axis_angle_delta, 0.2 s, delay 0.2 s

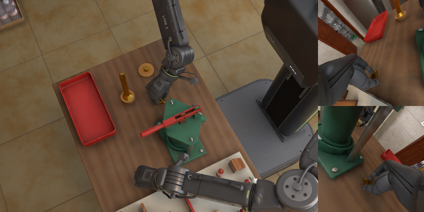R 476 -114 22, 0 0 -100, 97 26 0, 6, tips 13 25 104, 13 50 106, 6 38 53, -9 36 47, -18 35 42. L 624 115 43, 0 0 -100, -70 71 1, 6, tips 13 -25 104, 14 -49 106, 5 -38 53, -9 -36 47, -19 -35 43. Base. Camera 664 347 1148, -14 -36 -92, -90 43 -3

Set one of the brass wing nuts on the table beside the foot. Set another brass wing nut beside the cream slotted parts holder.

right position: 0.0 0.1 -0.8; rotation: 0.22 -0.21 -0.95 0.3; gripper: 0.0; thumb: 0.2 1.3 -0.4; index: 0.2 -1.3 -0.4; middle: 0.0 0.0 0.0; ring: 0.0 0.0 0.0; little: 0.0 0.0 0.0
left position: 0.1 -0.4 -3.0; rotation: -0.23 -0.86 0.46 0.3; gripper: 0.0; thumb: 0.1 -0.8 -0.2; index: 0.0 0.7 -0.2; middle: 0.0 0.0 0.0; ring: 0.0 0.0 0.0; little: 0.0 0.0 0.0
base: 0.0 0.0 0.0
